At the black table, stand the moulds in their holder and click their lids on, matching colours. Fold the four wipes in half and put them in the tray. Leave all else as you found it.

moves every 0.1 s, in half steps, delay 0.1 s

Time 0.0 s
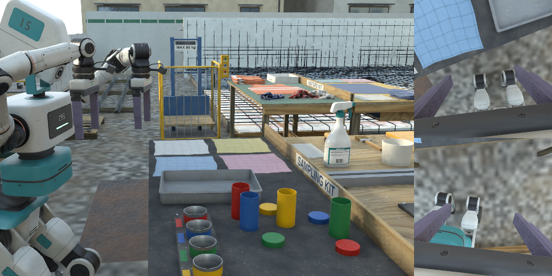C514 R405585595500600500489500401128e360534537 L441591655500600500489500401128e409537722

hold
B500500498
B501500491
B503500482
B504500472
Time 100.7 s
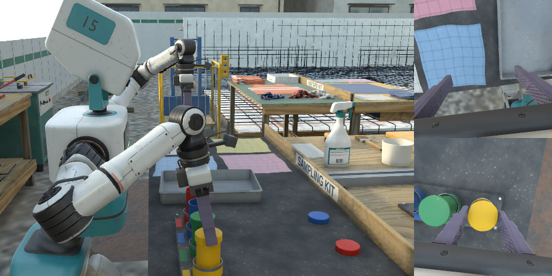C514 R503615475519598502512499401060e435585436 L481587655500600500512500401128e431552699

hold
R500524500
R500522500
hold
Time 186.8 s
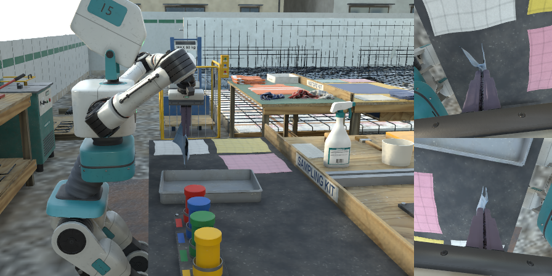C514 R481602662498598520400500492002e480530574 L477602710501598480600500508003e427544780

hold
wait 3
R500498492500504502500 L505498495500504500500
R499496486500508502500 L510496488500506500500
R498496482500510500500 L513496483500508500500
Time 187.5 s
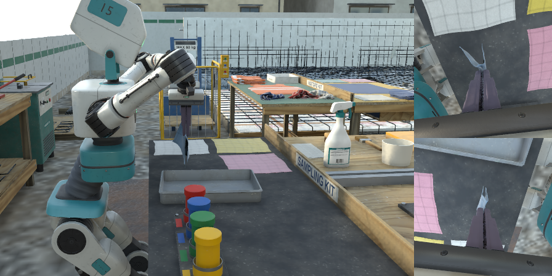C514 R481602662498598520400499494002e480530573 L478602709501598479600500506003e428543779

R498494480500510498500 L517496480502510500500
R497492476500512500500 L518494480502514500500e525482481
R497492472500516500500 L522494475500514500500e526482478
R498492470500518500500 L525494471500516500500
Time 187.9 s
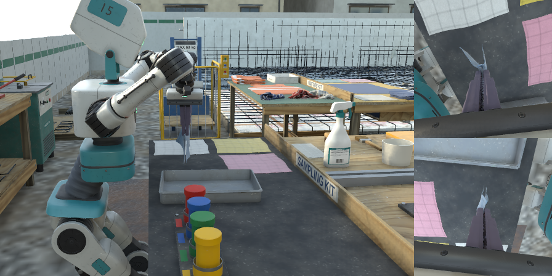C514 R480601658500598521400499501002e477529568 L481601705500598480600500499003e433541776

R498492468500518500500 L526492468500518500500
R497492466500520500500e475492466 L528492468502518498500
R495492466500522500500e473492467 L530494466502520498500
R495494466500522500500e475496468 L530494464502522500500
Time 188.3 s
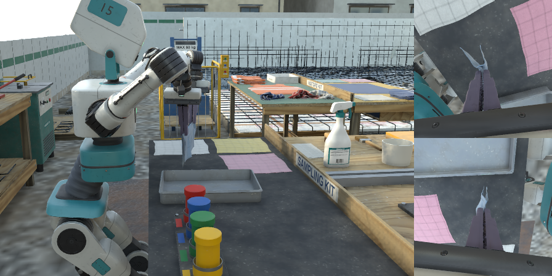C514 R480599651503598522401500516002e473528561 L487599698497598481599500486003e441538770

R497496466500522500500e476498470 L531496461500520500500
R500496467499522496500 L531496461500520498500
R500496469497522495500 L531496463501520494500
R500496469497520495500 L531496463500520492500
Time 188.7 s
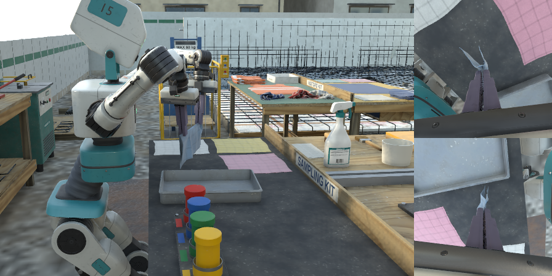C514 R480598643509597521406501534002e466527553 L494598689494598482595499468003e452536759

R500498471496520493500 L533498463500520492500
R500498471496520493500 L533498461500520492500
R500498471496522493500 L533498461500520490500e522494465
R499498474496522493500 L531498461500520490500e520494466
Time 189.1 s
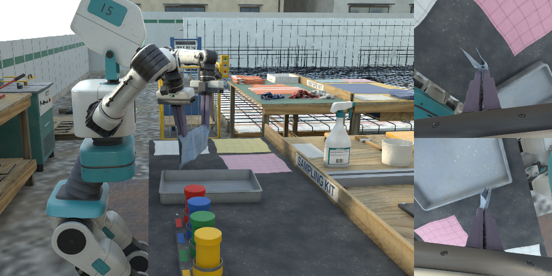C514 R480597638516597518411506546002e462526551 L500598681497598482590495456003e457536753

R499498474496520493500 L531498461500518490500e521498463
R499498476497520495500 L531498459500518492500e521500463
R499500476497522495500 L530498457500520490500
R499500476495520493500 L528498458498520490500
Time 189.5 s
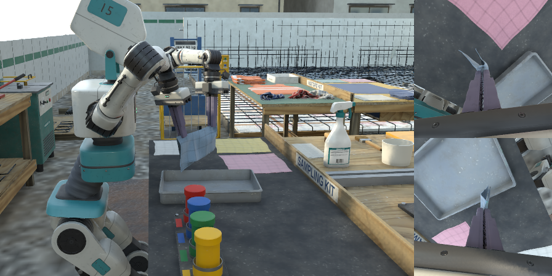C514 R480597632525596513422512561002e457523548 L507597671500598482581489442003e463536742

R499500476492520491500 L524500457496520491500
R497500476490520492500e494486509 L524500455494520491500
R495500476491518494500e502494510 L524498455492520489500
R496500478493518493500e502492512 L523500453492520489500
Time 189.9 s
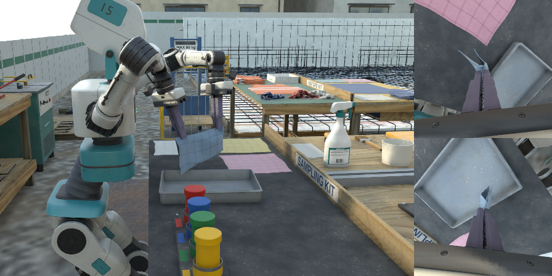C514 R479597626532595503433520571002e456521550 L512597661504598479570482431003e467538736

R496500478492520491500e505492513 L521500451492520489500
R498500478490520492500e509492516 L521500451492518489500
R498500478491520494500e505490517 L519500451492518491500
R498500480493520493500 L519500449492520491500
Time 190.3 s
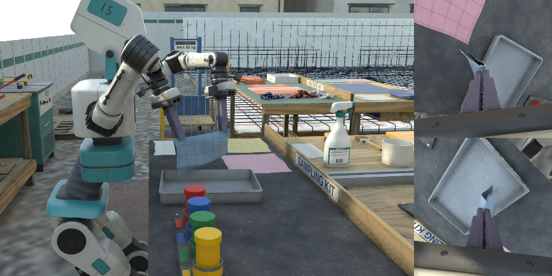C514 R479597622537593493445528578002e457519553 L517597651507596472557473423003e470540730

R498500480492518491500 L517500450492520489500
R498500480490518492500e504486522 L517500450492520489500
R500498480491520494500e516496521 L516500448492520489500
R502500479489518494500e515494524 L514500448490518492500
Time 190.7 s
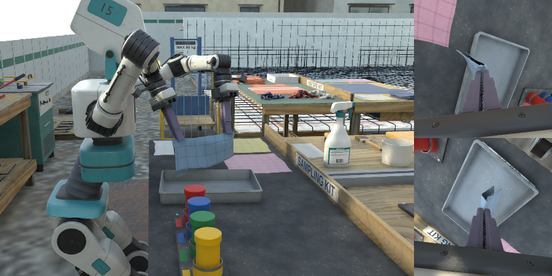C514 R479597617541589481458536583002e458517558 L521597640509593465543465417003e473543723

R502502479487518494500e508484529 L512500449489516494500
R502500479487518496500 L512500447487518494500
R502500479487518496500 L512500445487518494500
R502502479487518496500 L511502443487518494500
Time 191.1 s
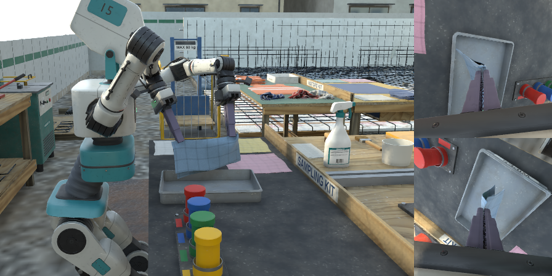C514 R479597612540586468471545585002e459514564 L523597628508590456529456415003e475548717

R502502479487518494500 L511502443485518495500
R502502481487518494500 L510504445485516495500
R502504479487516496500 L510504447487516494500
R502504477487516496500 L508504449487518494500
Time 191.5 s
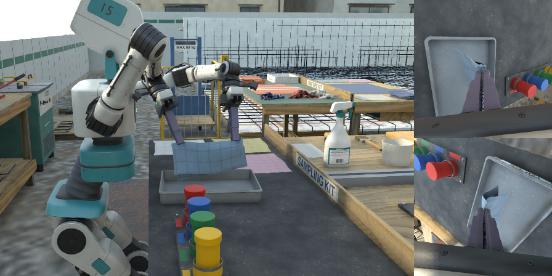C514 R480598608538580454484554582002e460511572 L526598616504584446517447417003e477554709

R502506477487516496500 L507504452487518494500
R502506477489514496500 L504506458487514496500
R502508477489508498500 L503510463489508496500
R501516475492504500500 L504514467491504498500
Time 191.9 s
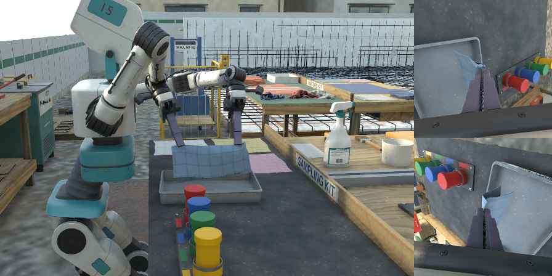C514 R480599603534575443495562578002e462511576 L527599606500579438505439421003e478559702

R502518477494502499500 L503518475492500500500
R500512488496500499500 L501512485
R500504498 L501504496498500498500
hold
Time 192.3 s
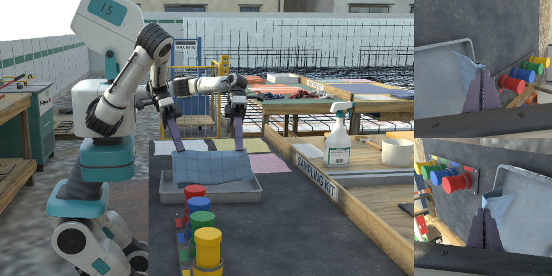C514 R480602599534572440496565576002e463512577 L527602601500576435504435424003e478562701

hold
hold
hold
hold
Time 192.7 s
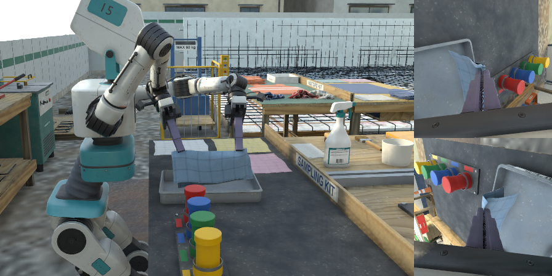C514 R480602599534572440496565576002e463512577 L527602601500576435504435424003e478562701

R500510492498500500500 L501510494498500500500
R501518484496500501500 L499518486496500501500
R500520482494500499500 L501520484496500499500
R499514486e502500512 L500516488496500499500
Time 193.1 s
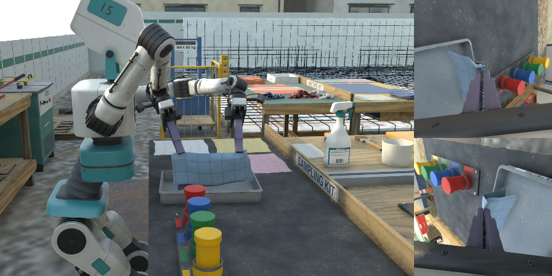C514 R480604597534571439495566575002e465513578 L527604599500575433504433425003e478564700

R500510490 L498512492
R500508492498500500500 L501510494498500500500
hold
hold
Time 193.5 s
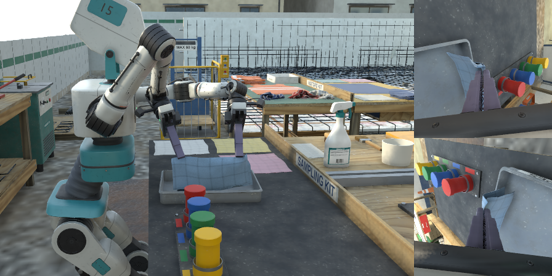C514 R480607595534570437496568573002e465513579 L527607598500573432504432427003e478566700

hold
hold
hold
hold
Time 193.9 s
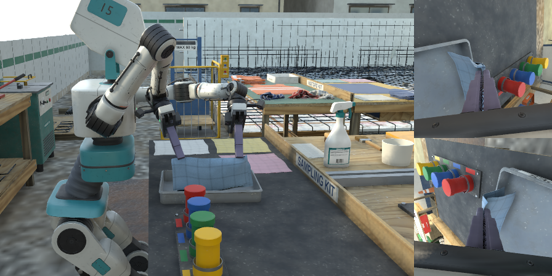C514 R480607595534570437496568573002e465513579 L527607598500573432504432427003e478566700

hold
hold
hold
hold
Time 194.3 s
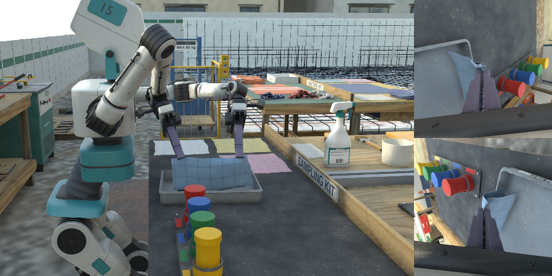C514 R480607595534570437496568573002e465513579 L527607598500573432504432427003e478566700

hold
hold
L500500498
R497500495498500500500 L499498494498500500500
R495500487496500499500 L498498488496500499500
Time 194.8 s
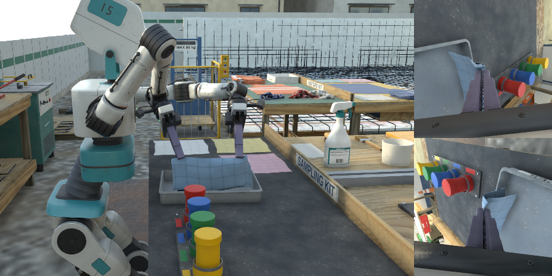C514 R480607595534570437496568573002e465513579 L527607598500573432504432427003e478566700

R495498485494500499500 L495498485494498499500
R495498487494500499500 L495498485494498499500
R495500493 L496500491
R498504498 L500504498498500500500
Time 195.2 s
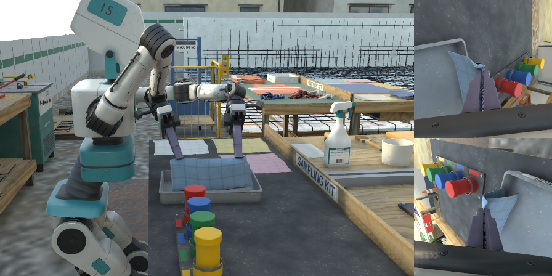C514 R479606592535567434496571570002e465513580 L526606595501570429504429430003e478567700

R498512509 L498512509
R497520517502502500500 L498520519502500500500
R498522523504500501500 L498524523504500501500
R498522521506500501500 L498522521506500501500
